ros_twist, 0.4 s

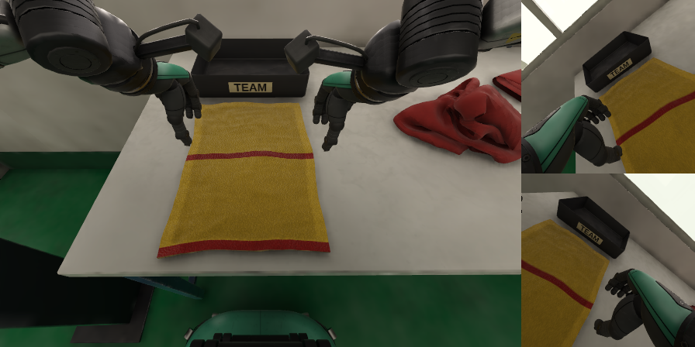R 492 -118 892, -1 4 -100, 100 0 -1, 57, tips 15 11 124, 21 83 125, 4 82 125, -12 83 122, -27 86 109. L 495 128 903, 0 -5 -100, -100 -1 0, 57, tips 15 -11 124, 21 -83 125, 4 -83 125, -12 -84 122, -27 -85 109. Base. Head 0 38. Camera 204 0 1153, 58 0 -81, 0 -100 0

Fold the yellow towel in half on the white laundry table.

right_twist: {linear: {x: 0.003, y: 0.049, z: -0.100}, angular: {x: 0.02, y: -0.01, z: 0.00}}
right_gripper: {position: 0.057}
right_thumb: {thumb_x: 0.000, thumb_y: 0.000, thumb_z: 0.000}
right_index: {index_x: 0.000, index_y: 0.000, index_z: 0.000}
right_middle: {middle_x: 0.000, middle_y: 0.003, middle_z: 0.000}
right_ring: {ring_x: 0.000, ring_y: 0.000, ring_z: 0.000}
right_little: {little_x: 0.000, little_y: 0.000, little_z: 0.000}
left_twist: {linear: {x: -0.011, y: 0.024, z: -0.119}, angular: {x: -0.02, y: 0.00, z: 0.00}}
left_gripper: {position: 0.057}
left_thumb: {thumb_x: 0.000, thumb_y: 0.000, thumb_z: 0.000}
left_index: {index_x: 0.000, index_y: 0.000, index_z: 0.000}
left_middle: {middle_x: 0.000, middle_y: 0.000, middle_z: 0.000}
left_ring: {ring_x: 0.000, ring_y: 0.000, ring_z: 0.000}
left_little: {little_x: 0.000, little_y: 0.000, little_z: 0.000}
cmd_vel: {linear: {x: 0.000, y: 0.000}, angular: {z: 0.000}}
head: {pan: 0.00, tilt: 0.00}
